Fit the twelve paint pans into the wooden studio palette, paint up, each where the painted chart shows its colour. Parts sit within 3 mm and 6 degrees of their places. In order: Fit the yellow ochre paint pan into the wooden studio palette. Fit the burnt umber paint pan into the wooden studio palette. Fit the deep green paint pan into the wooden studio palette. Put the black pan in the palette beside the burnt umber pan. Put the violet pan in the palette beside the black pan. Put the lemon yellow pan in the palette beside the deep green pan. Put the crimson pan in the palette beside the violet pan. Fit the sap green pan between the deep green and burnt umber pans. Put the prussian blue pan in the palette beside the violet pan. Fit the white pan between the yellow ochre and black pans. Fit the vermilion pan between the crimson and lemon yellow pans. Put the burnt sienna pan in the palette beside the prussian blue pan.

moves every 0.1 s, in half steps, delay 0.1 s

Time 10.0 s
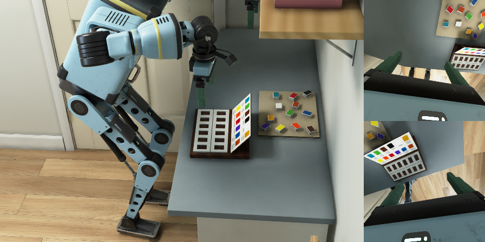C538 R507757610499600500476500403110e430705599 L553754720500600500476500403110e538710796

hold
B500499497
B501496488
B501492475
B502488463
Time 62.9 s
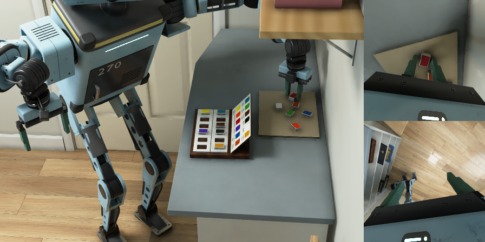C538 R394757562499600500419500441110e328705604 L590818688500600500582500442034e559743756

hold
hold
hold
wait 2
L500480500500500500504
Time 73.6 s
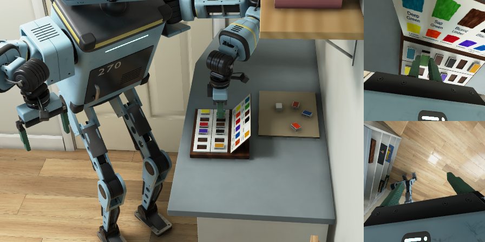C538 R394757563499600500419500441110e328705603 L519812655500600500492500400021e560737718

L502522498500500500510
L500514500500500500508
hold
hold
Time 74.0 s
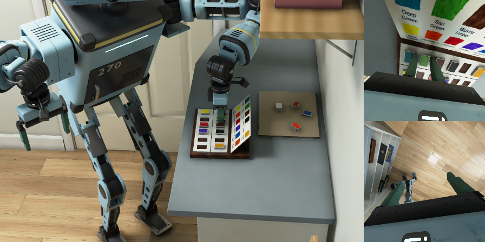C538 R394757563499600500419500441110e328705603 L520816655500600500491500400031e560739717

hold
hold
hold
hold
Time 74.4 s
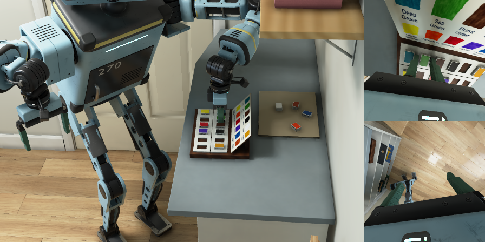C538 R394757562499600500419500441110e328705603 L520816655500600500491500400029e560739717

hold
L500486500e500486502
L502472500500500500505
L514462502500504500500
L532454503500510500500
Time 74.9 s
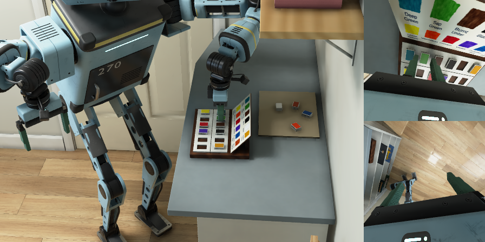C538 R394757562499600500419500441110e328705603 L520812655500600500491500400034e560737717

L552442504500514500500
L566432506500514500500
L576432507500514500500
L584440508500516500500e499480544
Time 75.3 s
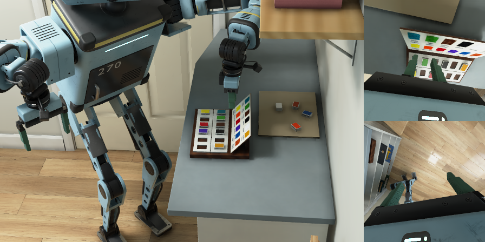C538 R394757563499600500419500441110e328705603 L532798656501600500481500402034e561733725

L592466510500516500500e500490540
L599494511500514500500
L601520511500514500500
L600536509500516500500
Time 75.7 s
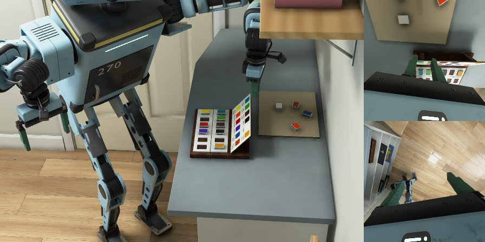C538 R394757563500600500419500441110e328705603 L553793658500600500470500405034e561731734

L596544506500516500500
L598544507500514498500e503512494
L600542505500514498500
L598538505500516498500
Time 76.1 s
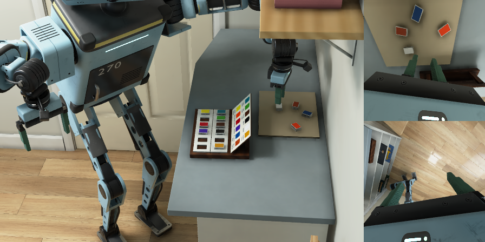C538 R394757563499600500419500441110e328705603 L575802660500600500460500409034e562736736

L592540504500516500500
L583538502500516500500
L563532501498514498500
L540524500498512498500
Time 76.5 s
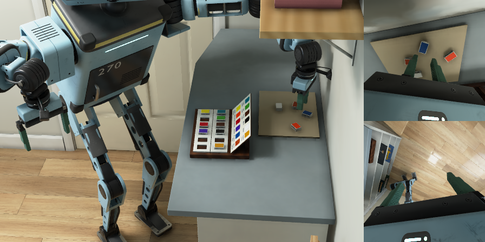C538 R394757562499600500419500441110e328705603 L594810661499600500449500414034e562740730

L520514499
hold
hold
hold
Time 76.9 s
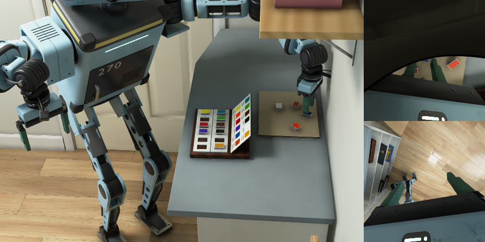C538 R394757562499600500419500441110e328705603 L598813661500600500446500416034e562742728

L498512498500502500500
L497524495502502500500
L499526496
L500520498
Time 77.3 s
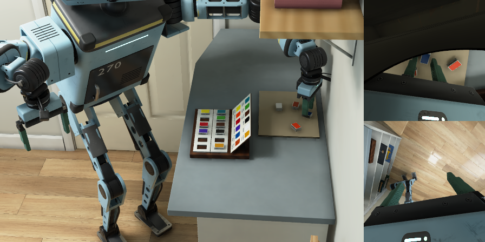C538 R394757563499600500419500441110e328705603 L597816660500600500445500417034e562743727

L498512500
hold
L500500500
L500500500500500500482
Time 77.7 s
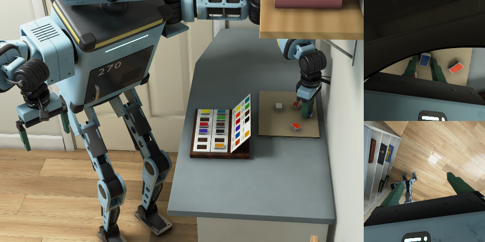C538 R394757563499600500419500441110e328705603 L597818660500600500445500417034e562745726

hold
L500500500
hold
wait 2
L500480500500500500504e500484502
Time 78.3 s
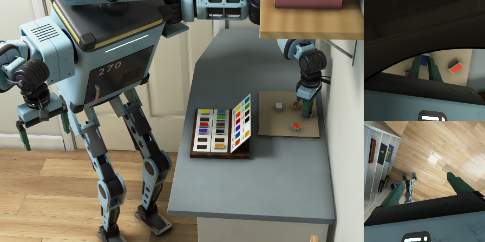C538 R394757562499600500419500441110e328705603 L597818660500600500445500417021e562745726

L496460499
L481456493500496500500
L463462488500492500500
L442458479500488500500
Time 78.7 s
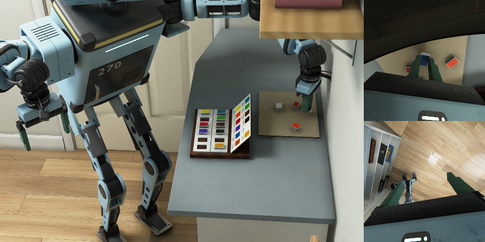C538 R394757563499600500419500441110e328705603 L596812659500600500446500416021e562741727

L425456475500488500500
L415454471500488500500
L413456471500488500500e499472494
L409458470500488500500e496470485
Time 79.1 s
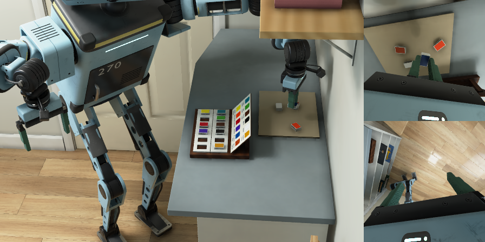C538 R394757563499600500419500441110e328705603 L580802654501600500454500411021e562737729

L407460470500488502500e495474479
L409462470500488502500
L409466470500488502500
L405472470500488500500
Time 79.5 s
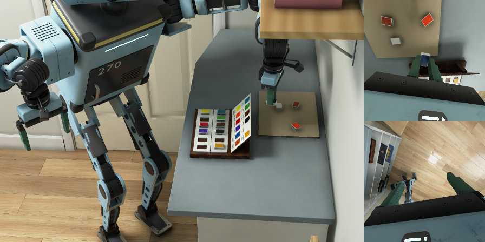C538 R394757563499600500419500441110e328705603 L560794648501600500462500407021e561731725

L403482469500488500500
L405502470500488500500e489486454
L407522470500486502500e486492445
L410536468500486502500e485502441
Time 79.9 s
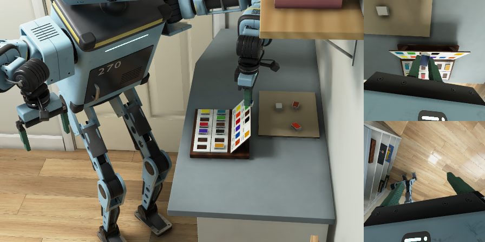C538 R394757563499600500419500441110e328705603 L540790641501600500471500404021e559728716

L412544469500488500500
L414548469500488500500
L416548469498488500500
L422548470498488500500
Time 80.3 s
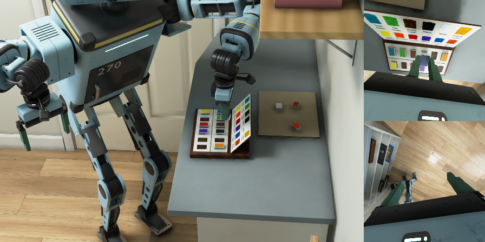C538 R394757562499600500419500441110e328705603 L520799634501600500480500402021e555730702

L431546474500488500500e470514441
L448538480500490500500
L466528487498492500500
L483516493500494502500
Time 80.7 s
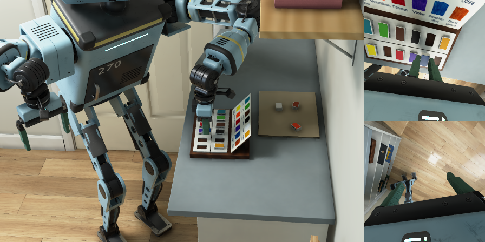C538 R394756562499600500419500441110e328705603 L505809628501600500489500401021e549733689

hold
hold
hold
hold
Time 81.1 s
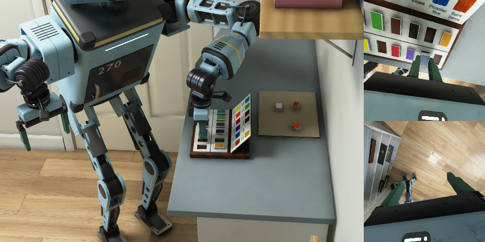C538 R394757563499600500419500441110e328705603 L503811628500600500492500400021e548735687

L498508502
L498516502
L498522502
L500522500500500500510
L500514500500500500508
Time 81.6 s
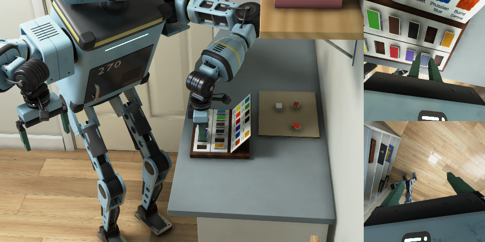C538 R394757562499600500419500441110e328705603 L502814628500600500492500400021e548736687

hold
hold
hold
hold
L500486500
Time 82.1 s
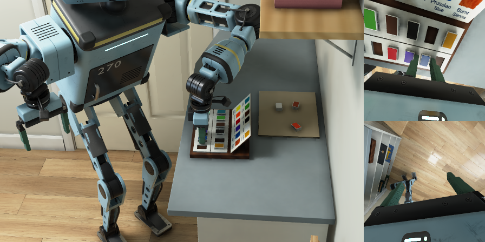C538 R394757562499600500419500441110e328705603 L502816628500600500492500400029e547737686

L502474502500502500505
L515470510500514500500
L529470521500526500500
L546464531500534500500e525474548
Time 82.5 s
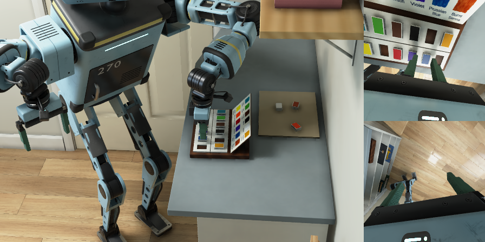C538 R394757562499600500419500441110e328705603 L504810629500600500484500401034e549735688

L559460539500538500500
L566458542500538500500
L569460541500536500500
L571462541502538500500
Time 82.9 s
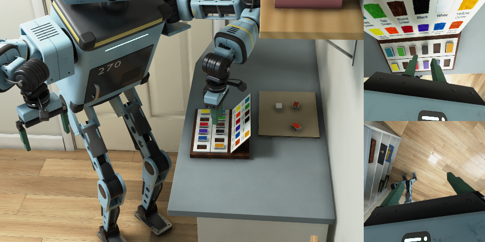C538 R394757563499600500419500441110e328705603 L517802638500600499458499409034e555731702

L571462541502538500500
L573462539500538500500e514486569
L575466540500538500500
L577474538500538500500
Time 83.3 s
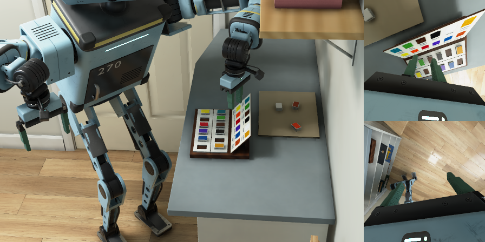C538 R394757562499600500419500441110e328705603 L534793647500600499434499425034e559729718

L579484538502538498500
L579500542502538498500
L576516544500538500500
L572532545500538500500
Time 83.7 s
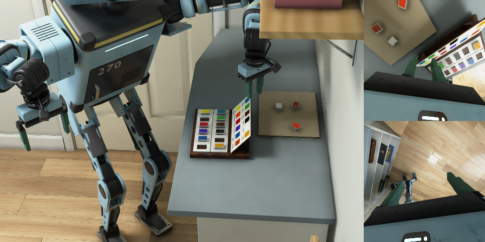C538 R394757562500600500419500441110e328705603 L551791656500600500415500447034e561731731

L568542545500538500500e499518548
L562548544500538500500
L556552543500538498500
L548556542500538498500
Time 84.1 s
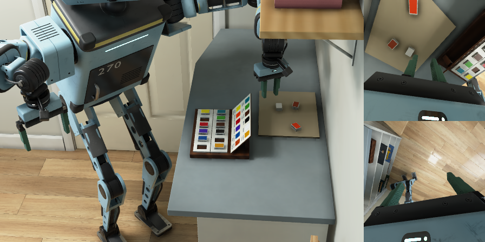C538 R394757562499600500419500441110e328705603 L565801666500600500404500474034e561735742

L541554536500538500500
L531544525500534500500
L520532517500530500500
L509518507500518500500
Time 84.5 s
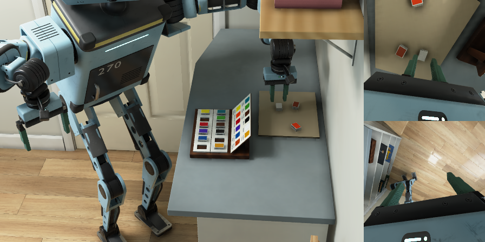C538 R394757563499600500419500441110e328705603 L573811672500600500400500500034e561740747

hold
hold
hold
L500512500500498498500
L500526498
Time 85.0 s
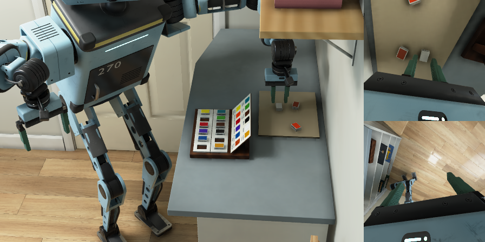C538 R394757562499600500419500441110e328705603 L574813673500600500400500505034e561741748

L500528498
L502520498
L500510500
hold
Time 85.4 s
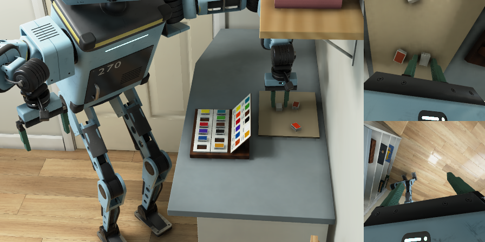C538 R394757562499600500419500441110e328705603 L574818673501600500400501505034e561743746

L500500500
L502500500500500500482
hold
hold
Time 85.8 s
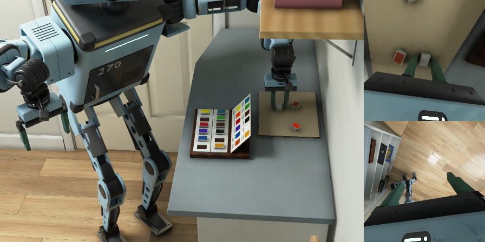C538 R394757562499600500419500441110e328705603 L574818673501600500400501505029e561743746

hold
hold
hold
L500480500500500500504e500486500
L498460498500496500500
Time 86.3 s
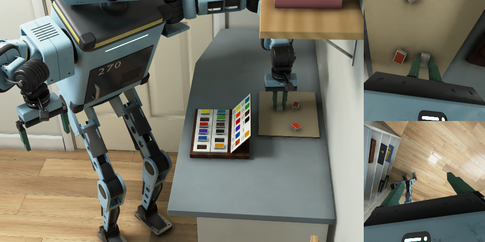C538 R394757562499600500419500441110e328705603 L574818673501600500400501505021e561743746

L489456490500486500500
L481462481500474500500
L470458471502466500500
L461450462502464500500
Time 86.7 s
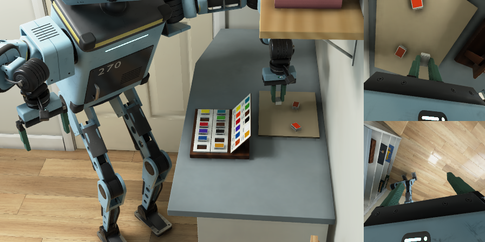C538 R394757563499600500419500441110e328705603 L571809670501600500400501491021e561739746

L456448457500464500500
L452450456500462500500
L448450454500462500500e498472459
L444456455500462500500e498472457
